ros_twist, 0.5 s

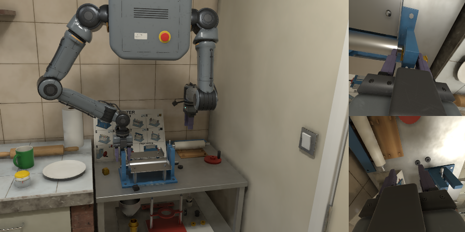R 306 -252 205, 0 0 -100, -99 -13 0, 56. L 96 119 103, -1 -1 -100, -13 99 0, 48. Base. Camera -1345 80 761, 95 -14 -29, -14 -99 4

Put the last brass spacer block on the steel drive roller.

right_twist: {linear: {x: 0.000, y: 0.000, z: 0.000}, angular: {x: 0.00, y: 0.00, z: 0.00}}
right_gripper: {position: 0.056}
left_twist: {linear: {x: 0.000, y: -0.001, z: 0.052}, angular: {x: 0.00, y: 0.00, z: 0.00}}
left_gripper: {position: 0.048}
cmd_vel: {linear: {x: 0.000, y: 0.000}, angular: {z: 0.000}}
